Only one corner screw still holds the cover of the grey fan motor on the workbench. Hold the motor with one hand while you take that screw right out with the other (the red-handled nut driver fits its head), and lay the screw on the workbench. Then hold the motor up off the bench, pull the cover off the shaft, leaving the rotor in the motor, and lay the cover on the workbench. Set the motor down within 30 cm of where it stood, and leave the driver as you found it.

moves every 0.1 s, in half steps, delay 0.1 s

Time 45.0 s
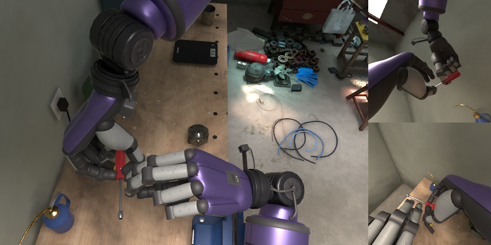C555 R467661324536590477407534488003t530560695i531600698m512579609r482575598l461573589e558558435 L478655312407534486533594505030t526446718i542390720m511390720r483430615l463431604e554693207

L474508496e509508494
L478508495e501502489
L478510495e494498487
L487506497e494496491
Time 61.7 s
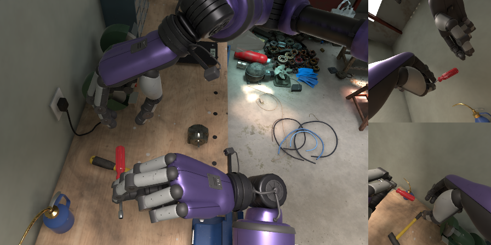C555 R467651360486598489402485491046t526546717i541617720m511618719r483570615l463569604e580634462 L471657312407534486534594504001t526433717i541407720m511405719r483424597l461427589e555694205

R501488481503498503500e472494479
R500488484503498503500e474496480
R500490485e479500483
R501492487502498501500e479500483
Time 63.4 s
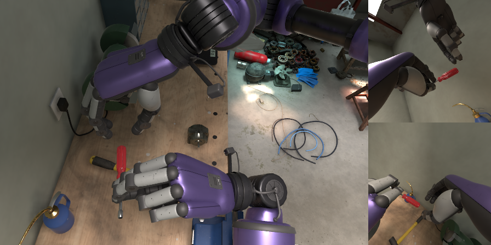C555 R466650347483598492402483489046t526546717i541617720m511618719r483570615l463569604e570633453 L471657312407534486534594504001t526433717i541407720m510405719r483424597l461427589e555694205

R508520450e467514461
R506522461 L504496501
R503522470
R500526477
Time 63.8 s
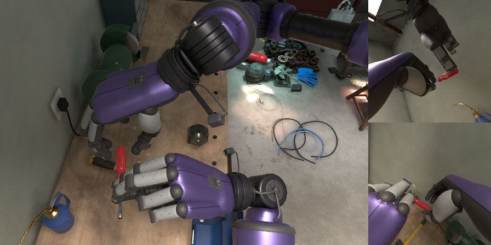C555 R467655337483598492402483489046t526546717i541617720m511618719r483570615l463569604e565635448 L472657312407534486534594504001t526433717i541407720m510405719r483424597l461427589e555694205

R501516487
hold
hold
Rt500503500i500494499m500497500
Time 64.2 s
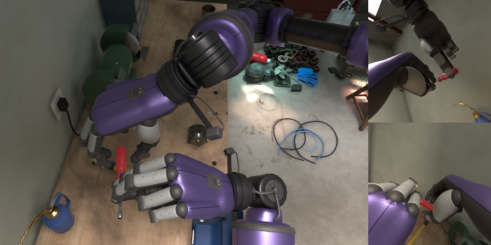C555 R466658335483598492402483489046t526546717i541617720m511618719r483570615l463569604e565636447 L471657312407534486534594504001t526433717i541407720m510405719r483424597l461427589e555694205

Rt500504500m500496500
Ri500494500m500496501
Rt500503500i500496500m500496500
Rt500503500i500496500m500495500
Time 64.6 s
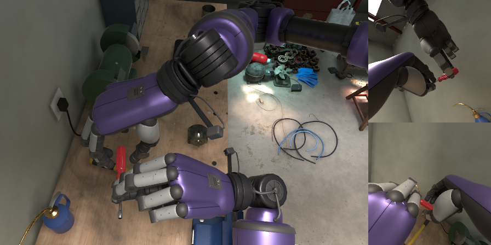C555 R466658335483598492402483489037t526550717i541611719m511614719r483570615l463569604e565637447 L471657312407534486534594504001t526433717i541407720m510405719r483424597l461427589e555694205

Rt500503500i500495500m500495500
Rt500504500i500496500m500495500
Rt500504500i500495500m500495500
Rt500504500i500495500m500495500
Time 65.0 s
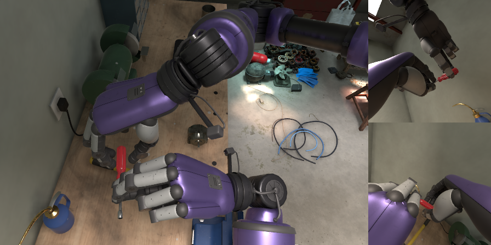C555 R466658335483598492402483489026t527554717i541605719m511607719r483570615l463569604e565637447 L471657312407534486534594504001t526433717i541407720m510405720r483424597l461427589e555694205

Rt500504500i500495500m500495500
Rt500499500i500501500m500495500
Rm500495500 Lt505477492m500512494
Rt500509498i499494498m500497498
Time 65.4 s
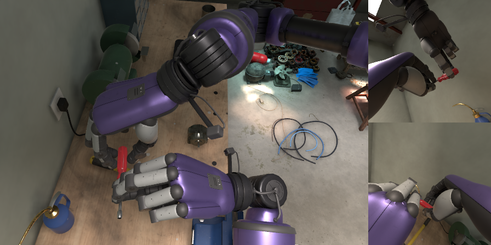C555 R466658335483598492402483489021t527556718i542602720m511602720r483570615l463569604e565637447 L471657312407534486534594504001t526433717i541408720m510405720r483424597l461427589e555694205

Rt502528492i498485496m499491495r500501496l501500496
Rt504542485i496479493m499483491r500500495
Rt505545482i496477491m498480490r500500495l501501496
Rt505545482i496476491m498479490r500500495l501501496
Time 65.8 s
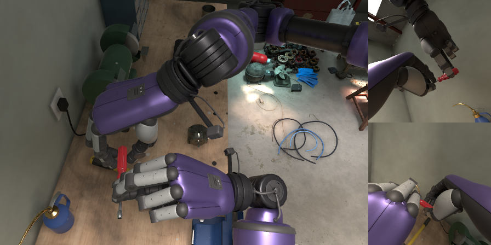C555 R466658335483598492402483489016t526559717i541601720m511601719r483571611l463569600e565637447 L471657312407534486534594504001t527433717i541408720m512405719r483424597l461427589e555694205

Rr500501495l501501496
Rr500501495l501501496
Rr500501495l500501496
Rr499501495l500501496
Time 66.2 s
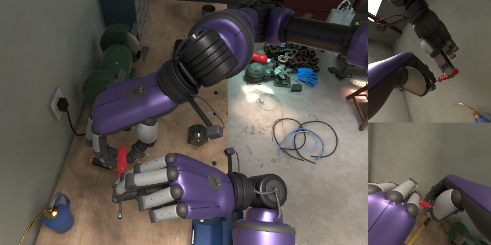C555 R466658335483598492402483489016t526559717i542600720m510600719r483571605l463571595e565637447 L472657312407534486534594504001t527433717i541408720m512405719r483424597l461427589e555694205

Rr499501495l500501496
hold
Rr500502497l500502497 Lt503482494i498508496m499509495
Lt501494499i499503499m499503499
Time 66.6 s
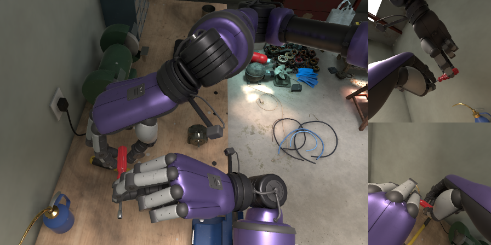C555 R466658335483598492402483489016t526559717i542600720m510600719r483572600l462572591e565637447 L472657312407534486534594504001t527433717i541408720m512405719r483424597l461427589e555694205

Rr499503499 Lt500501500i500499500m500499500l500500501
Lt500502500i500498500m500498500l500500501
Lt500502500i500497500m500497500l501500500
Lt501503499i500496500m500496500l501500500
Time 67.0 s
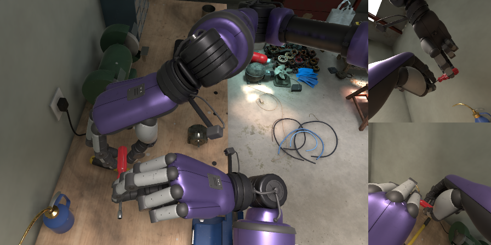C555 R466658335483598492402483489016t526559717i542600720m510600719r482575598l461574589e565637447 L472657312407534486534594504005t526436718i541406720m511404719r483424598l460427589e555694205

Lt501511499i500486500m500488500r500504505l501503506
Lt500516499i500484500m500486500r500505507l501502505
Lt500511500m500490500r500503511l502503509
Lt500502501r500501508l501501506
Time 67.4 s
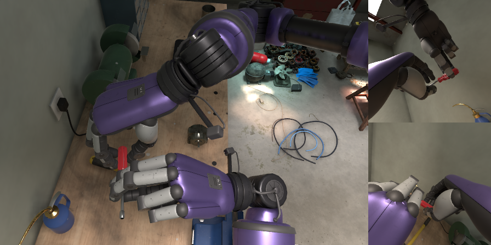C555 R466658335483598492402483489016t526558717i542600719m510600719r482575598l461574589e565637447 L471657312407534486534594504029t527447717i541393719m511392719r483428603l461429594e555694205

L506498500t500501501i500495500m500496500r500502506l500499505
Rt507545482i494476490r500501499 L526494504t500509500i500488500m500488500r500500504l501500503
R498494501500498500500 L545492507t500518500i500481500m500481500r500500504l501500503e503502512
R478478504506490500500 L555492512502500499500t500523500i500477500m500476500e491492515
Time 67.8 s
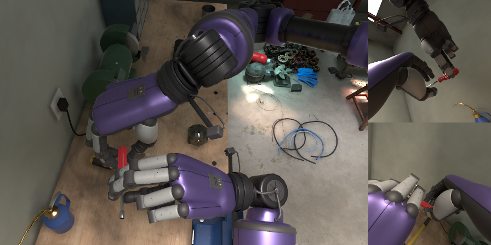C555 R466658335483598492402483489016t526558717i542600720m510600719r482575598l461574589e565637447 L473657312407534486534594504045t526454718i541383720m511383719r483430612l462430601e555694205

R454462506513482501500 L552498515503502497500t500523500i500478500m500478500r500500502l501501502e481480515
R439454506516478500500 L538512525510504489500e495490520
R439456506516478500500 L530524534514508482500t500507500e510504522
R446456508515478502500 L526536543519512478500i500498500e501498518
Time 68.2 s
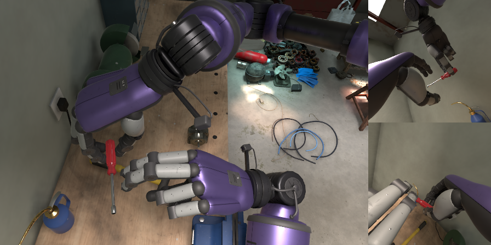C555 R456652337486599500404486474016t526558717i541600720m510600719r482575598l461574589e558628443 L483659316408539491538592508102t526483718i541354720m511354719r483430615l463431604e555694210

R449454509514480507500 L525538549521516478500e493492512
R444454509514480507500 L521542548522516475500e487486506
R442456507514478507500 L519544547522516474500e490488503
R442454507514478507500 L518542545522516474500e484484496
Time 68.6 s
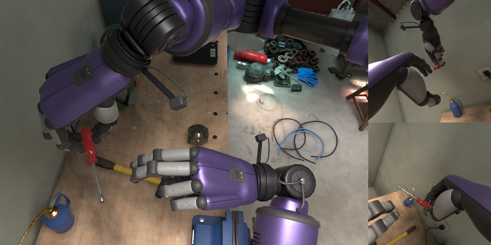C555 R446644339486599509409490459016t526558717i541600720m510600719r482575598l461574589e553621439 L488668326415552506552584516104t526483718i541353720m511354719r483430615l463431604e555692212

R448458507512480507500 L521542546520518474500e486490493
R469472506508490506500 L523534548521518476500e480484493
R492488502502498506500 L525528547522516475500e471474491
L525520549522516475500e463462491
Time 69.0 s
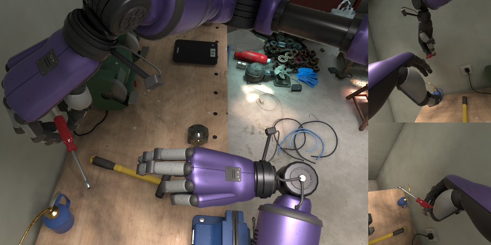C555 R434637341484597516416495446016t526558717i541600720m510600719r482575598l461574589e548613433 L493679339429565527570568522104t526483718i541353720m511353719r483430615l463431604e551688213

L528518551520518474500e460460488
L528518551520518474500e459458486
L525518549520518474500e471472483
R501498498 L525518549522518474500e472474480
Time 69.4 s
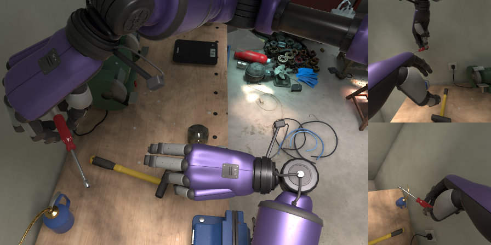C555 R434637341481597516416492446016t526558717i541600720m510600719r482575598l461574589e549614435 L499684351445570546583550524104t526483718i541353720m511353719r483430615l463431604e544681213

L528518551522518475500e465466478
L526518551521518476500e469468475
Rm500481491 L525520549521518476500e475472476
L525520549522518475500e478476473
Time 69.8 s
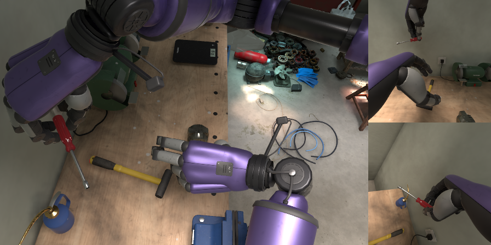C555 R434637341481597516416492446016t526558717i541600720m510600719r482575598l461574589e549614434 L506689364464569563593530520104t526483718i541353720m511353719r483430615l463431604e539676211

L525522549521518478500e491496475
L525530547518516481500e508516481
L524540543516512483500e517526487
L525546541513510488500e521528494
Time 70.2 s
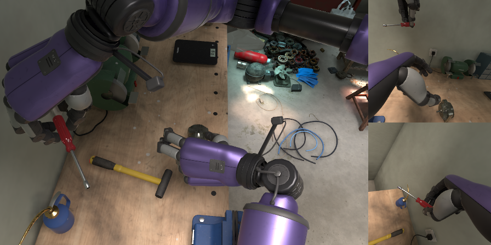C555 R434637341481597516416492446016t526558717i541600720m511600719r482575598l461574589e549614434 L512695375483564575599512512104t526483718i541353720m511353719r483430615l463431604e541678209

L525554539511508493500e523530500
L524558537509506494500e524530506
L524560537509504494500e527528507
L524558537509504494500e528526511
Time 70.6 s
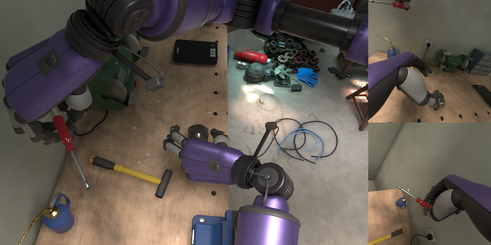C555 R434637341481597516416492446016t526558717i541600720m511600719r482575598l461574589e549614434 L517707385492559580600504507104t526483718i541353720m511353719r483430615l463431604e546684211

L524554535507504494500e526522512
L518534520e514514507
hold
L501498498
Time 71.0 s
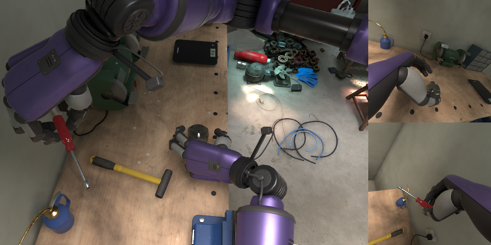C555 R434637341481597516416492446016t526558717i541600720m511600719r482575598l461574589e549614434 L521716391496556583600500505104t526483718i541353720m511353719r483430615l463431604e550688213

hold
hold
hold
L502520506
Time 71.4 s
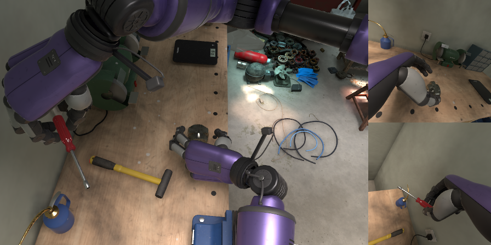C555 R434637341481597516416492446016t526558717i541600720m511600719r482575598l461574589e549614434 L521716391496556583600500505104t526483718i541353720m511353719r483430615l463431604e550688213

L501542512e510508506
L502554514e512510507
L501550512e514510507
L501540512e513508509
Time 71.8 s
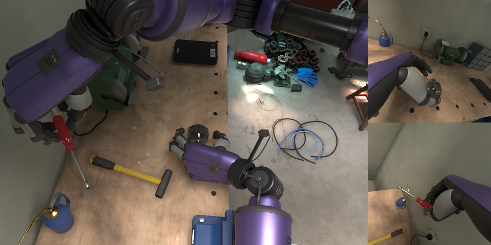C555 R434637341481597516416492446016t526558717i541600720m511600719r482575598l461574589e549614434 L521724393496556582600500505104t526483718i541353720m511353719r483430615l463431604e553690215

L503532512e509506510
L503526512e507502513
L503526510e507502511
L503514505e502500508
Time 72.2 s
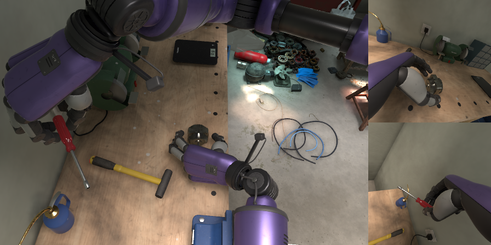C555 R434637341481597516416492446016t526558717i541600720m511600719r482575598l461574589e549614434 L521731396496556583600500505104t526483718i541353720m511353719r483430615l463431604e556692217

Le497498503
L502498499500500500500
Lt500496500i500504500m500504500
Lt500495500m500505500
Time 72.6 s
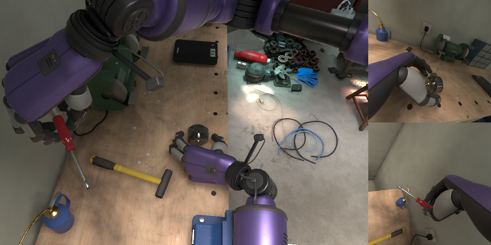C555 R434637341481597516416492446016t526558717i541600720m511600719r482575598l461574589e549614434 L520733396496556583600500505104t526483718i541353720m511354719r483430615l463431604e556692217

Lt500495500i500505500m500505500
L504498499t500496500i500505500m500505500
Lt500496500i500505500m500505500
Lt500496500i500505500m500505500
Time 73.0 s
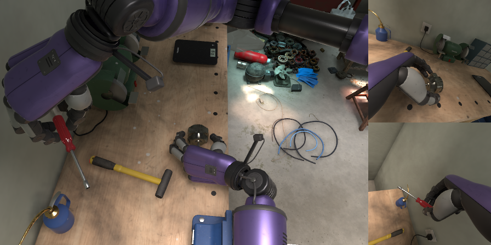C555 R434637341481597516416492446016t526558717i541600720m511600719r482575598l461574589e549614434 L521733396496556583600500505091t526477718i541360720m511361719r483430615l463431604e556692217

Lt500496500i500505500m500505500
Lt500496500i500505500m500505500
Lt500496500i500505500m500505500
Lt500496500i500506500m500505500
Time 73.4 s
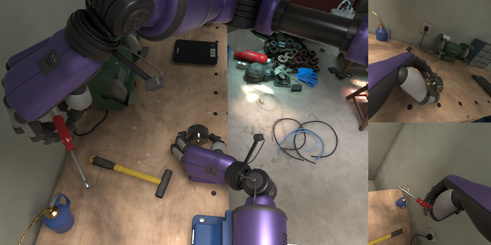C555 R434637341481597516416492446016t526558717i541600720m511600719r482575598l461574589e549614434 L521733396496556583600500505081t527473718i541366720m511367719r483430615l463431604e556692217

Lt499500500i500501500m500505500
Lt500492499i500505499m500504499r500499499
Lt502472495i499513497m499512496r500499496l500500496
Lt503454489i498522495m499520493r500500495l501500495
Lt504450487i497525494m499521493r500500495l501499496
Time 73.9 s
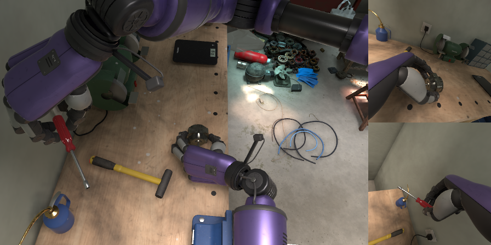C555 R434637341481597516416492446016t526558717i541600720m511600719r482575598l461574589e549614434 L521733396496556583600500505072t526469717i542369719m511372718r483429612l463431601e556692217

Lt504450487i497528494m500523494r500500495l501499496
Lr500499495l501499496
Lr499499495l501499496
Lr499499495l500499496
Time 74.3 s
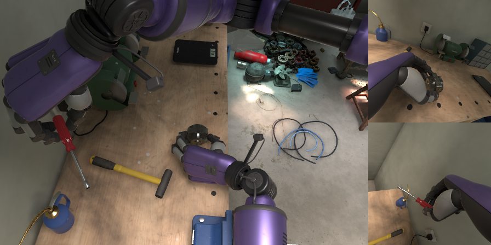C555 R434637341481597516416492446016t526558717i541600720m511600719r482575598l461574589e549614434 L520733396496556583600500505071t526468717i542369719m511373718r483429607l463430596e556692217

Lt505450487r499499495l500499496
Lr500499496l500499496
Lr500498497l500499497
hold
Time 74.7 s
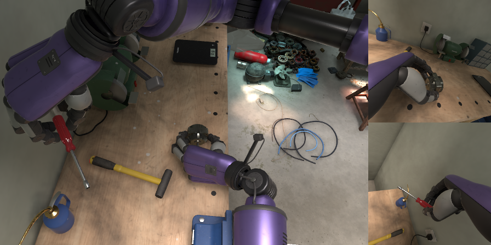C555 R434637341481597516416492446016t526558717i541600720m511600719r482575598l461574589e549614434 L520733396496556583600500505071t526468717i542369719m511373719r483428600l462428590e556692217

L504496499r499498498l500499499
L502482499
L499462498r499497499
L495440495e472474497
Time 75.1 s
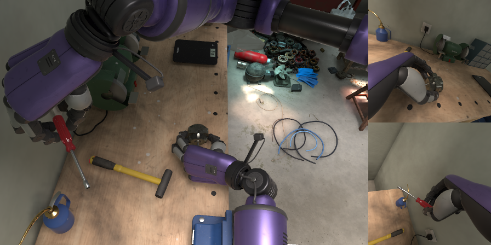C555 R434637341481597516416492446016t526558717i541600720m511600719r482575598l461574589e549614434 L520730396496556583600500505071t525468717i542369719m511373719r482426598l461427589e556692217

L492428492e465466495
L486420485501500502500e464466489
L481418476501498504500e464468481
L476420457500496508500e464472466
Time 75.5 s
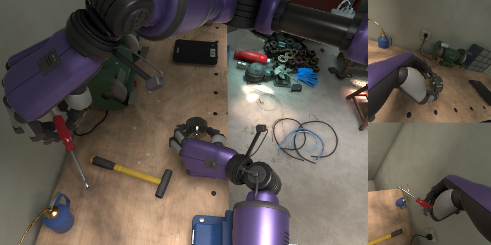C555 R434637341481597516416492446016t526558717i541600720m511600719r482575598l461574589e549614434 L517714393494556582600501507071t525468717i542369719m511373719r482425598l461427589e550686215

L472422441501496510500e465476453
L469422432501494512500e467478447
L467422430501492512500e469478444
L467422430501492512500e471478446
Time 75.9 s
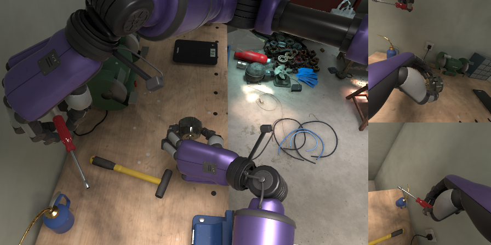C555 R434637341481597516416492446016t526558717i541600720m511600719r482575598l461574589e549614434 L510698379485556582599509512071t525468717i542369719m511373719r482425598l461427589e544682206

L468426428501492512500t507450486r500500499e473478443
L469434421502490516500e478482440
L470444417501488520500e486488438
Rt507545482i496474490m498482492 L470460411502486522500e495498435
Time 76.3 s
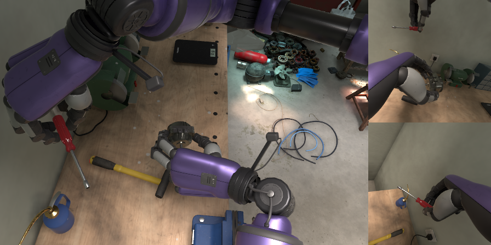C555 R434637341481597516416492446016t526558717i541600720m511600719r482575598l461574589e549614434 L502685362473553580596520519071t526468717i542369719m511373719r482425598l461427589e540679195

L473470406502482524500e501504434
R506494492505502497500 L474480401501480527500e505508433
R508492483511504493500 L473480399501480529500e507506434
R508488477512504491500 L471480400501480527500e510504435
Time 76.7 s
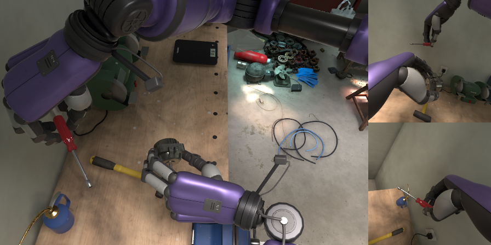C555 R435637341483597518415495447016t526558717i542599720m510600719r482575598l461574589e548614434 L495680344456548576589535530070t526468717i542369719m511373719r482425598l461427589e540680185

R510488475512504491500 L471480400503480526500e510502435
R511488480512504491500 L472480402503480526500e508500438
R511490480513504493500 L470482402501478527500e509498440
R511492479513504493500 L470482402501478527500e510496444
